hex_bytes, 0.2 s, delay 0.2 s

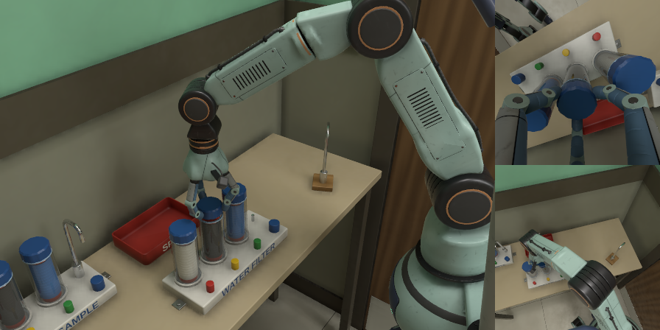R -99 621 806, -1 100 0, -100 -1 6, 50, tips 0 -34 146, 28 16 146, -28 16 146. Base. Camera 1619, -1 54 84, 100 2 0

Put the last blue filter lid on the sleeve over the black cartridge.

800800800808800D12C07800800800800800800800800800800800800
